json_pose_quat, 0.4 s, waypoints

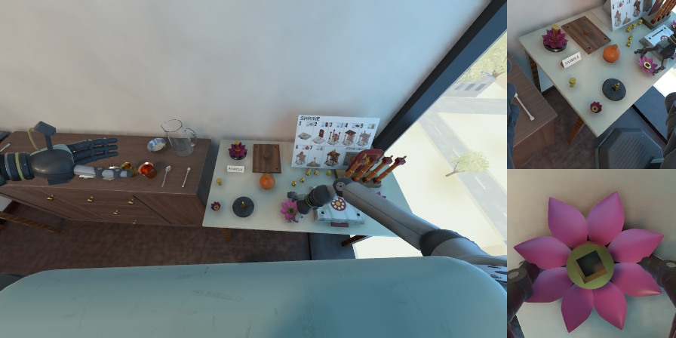R 425 -205 22, 10 33 -94, 96 -28 0, 87, tips 0 -55 145, 23 86 140, 0 49 147, -23 87 140. L 425 370 463, 50 -69 -52, -75 -65 15, 126, tips 0 76 145, 23 -74 147, 0 -74 147, -23 -74 147. Base. Camera 125 -1 838, 56 -2 -83, -3 -100 0
{"right": {"position": [0.425, -0.205, 0.022], "rotation": [0.103, -0.789, -0.590, -0.139], "gripper": 0.087, "thumb": [0.000, -0.055, 0.145], "index": [0.023, 0.086, 0.140], "middle": [0.000, 0.049, 0.147], "ring": [-0.023, 0.087, 0.140]}, "left": {"position": [0.425, 0.370, 0.463], "rotation": [0.260, 0.808, -0.329, 0.415], "gripper": 0.126, "thumb": [0.000, 0.076, 0.145], "index": [0.023, -0.074, 0.147], "middle": [0.000, -0.074, 0.147], "ring": [-0.023, -0.074, 0.147]}, "base": [0.000, 0.000, 0.000]}

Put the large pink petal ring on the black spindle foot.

{"right": {"position": [0.428, -0.185, 0.066], "rotation": [0.104, -0.785, -0.593, -0.145], "gripper": 0.072, "thumb": [0.000, -0.051, 0.145], "middle": [0.000, 0.043, 0.147], "ring": [-0.023, 0.087, 0.141]}, "left": {"rotation": [0.260, 0.807, -0.329, 0.415]}}
